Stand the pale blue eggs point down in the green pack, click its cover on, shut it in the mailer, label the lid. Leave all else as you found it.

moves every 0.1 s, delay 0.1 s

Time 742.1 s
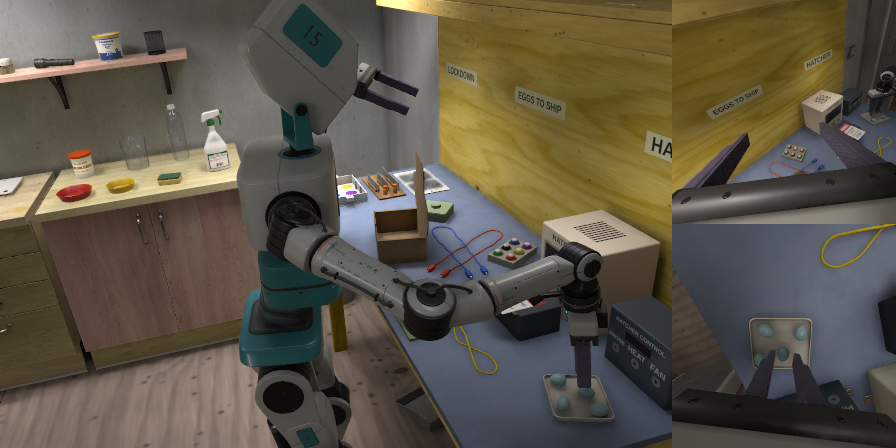C526 R602705473511599497528500596032e523643453 L541597635587542476468512406128e468626697

R499511500500499500500
R499517500500498500500
R499519499500498500500
R499514499
R499507500
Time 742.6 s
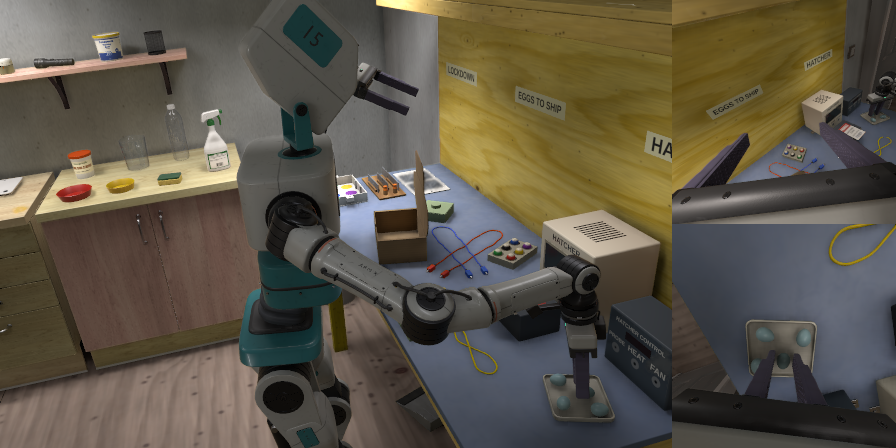C526 R601713473511599497526500597032e522645454 L541597635587542476468512406128e468626697

R500503500
hold
hold
R500499500500500500490
hold
hold
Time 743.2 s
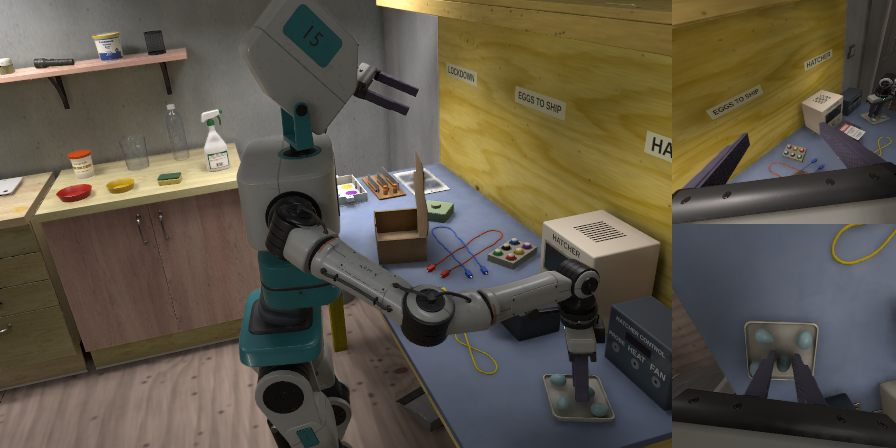C526 R601714473511599497526500597032e522646454 L541597635587542476468512406128e468626697

hold
hold
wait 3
R500496501
R499491501501500500500
R497485505503502501500
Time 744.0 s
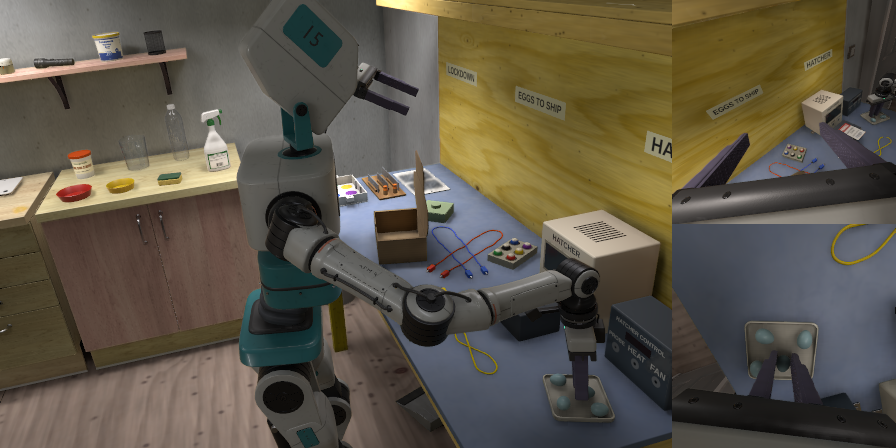C526 R601713473511599497526500597025e522646454 L541597635587542476468512406128e468626697

R493483510505504503500
R488485516509506505500
R484488522512509507500
R482490525513510508500
R482490526513511508500
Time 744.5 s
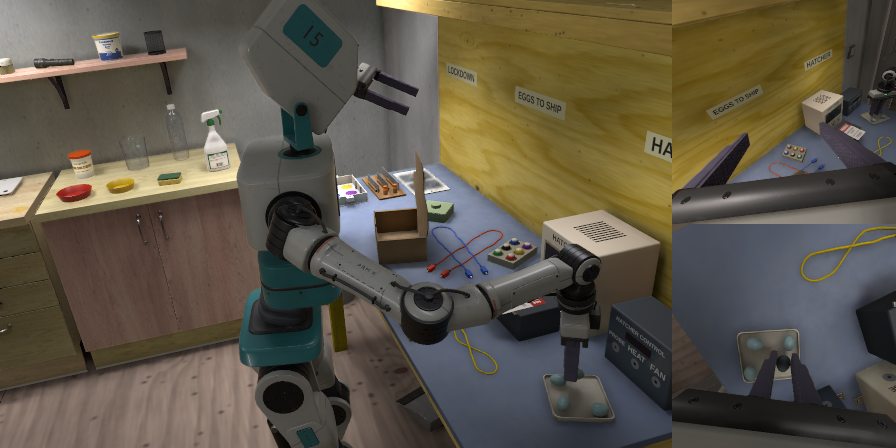C526 R596705480505599509536490593025e521644452 L541597635587542476468512406128e468626697

R481490526513511508500
R480489527512511508500
R480489528512512508500
R480489528512512508500
R480489527512512508500
